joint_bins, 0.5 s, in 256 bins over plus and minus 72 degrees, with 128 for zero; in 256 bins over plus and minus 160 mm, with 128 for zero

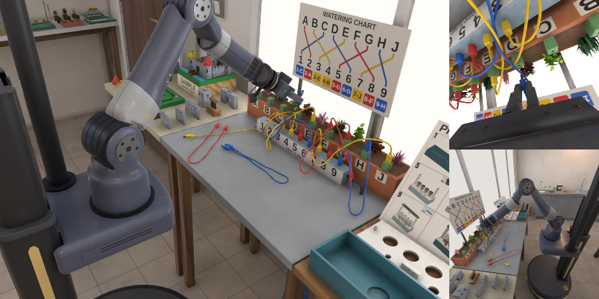R joints -14 48 78 -83 22 99, 728 81 987, 79 -19 -58, 23 97 0, 12. Torso joints 518. Base. Camera -159 -787 1532, 48 70 -53, 83 -55 1

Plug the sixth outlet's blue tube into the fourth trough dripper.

128 133 128 115 128 142 0 128 128 128 128
